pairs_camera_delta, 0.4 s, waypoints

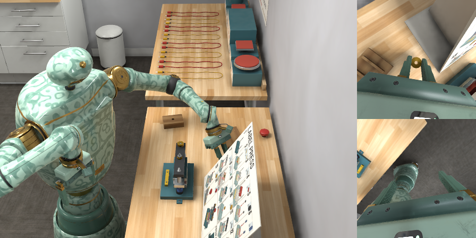R -315 223 1374, 3 79 61, -55 52 -65, 110. L 198 171 1865, 35 91 21, -77 41 -48, 25. Base. Camera 2147, -3 -79 -61

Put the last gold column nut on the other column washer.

R: position x=+0 y=+0 z=+0 rotation rx=+0.0 ry=+0.0 rz=+0.0 | L: position x=-74 y=-49 z=-63 rotation rx=+0.8 ry=+12.5 rz=+10.3 grip=-25 | base forward=+0 left=+0 turn_left=+0.1
